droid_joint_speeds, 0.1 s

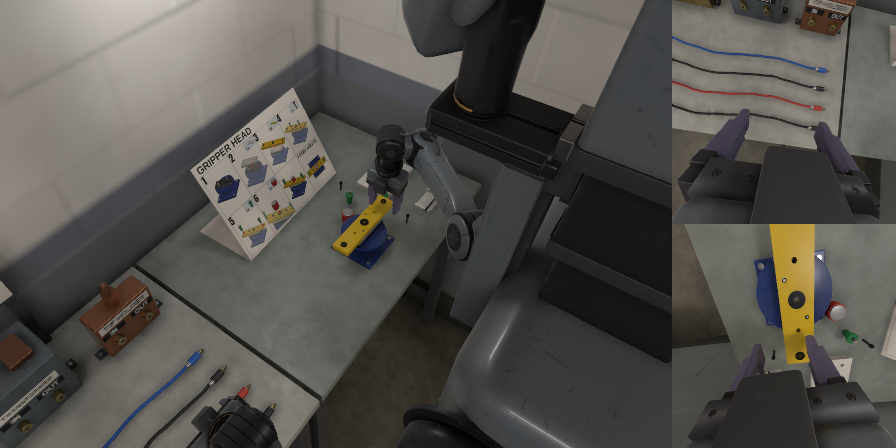R joints 25 11 40 67 -70 -98 -65, 486 -480 133, 0 0 -100, 100 6 0, 60. L joints -22 7 -7 137 10 -80 0, 399 237 255, 57 0 -82, 0 -100 0, 94. Torso joints 641. Base. Camera 57 343 1116, 38 -53 -76, -81 -58 0

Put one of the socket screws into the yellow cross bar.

[-0.03, 0.29, 0.37, -0.09, -0.17, 0.03, -0.70, 0.36, 0.00, 0.01, -0.01, 0.00, 0.00, 0.00, 0.01, 0.00, -0.001, 0.000, 0.000, 0.00]
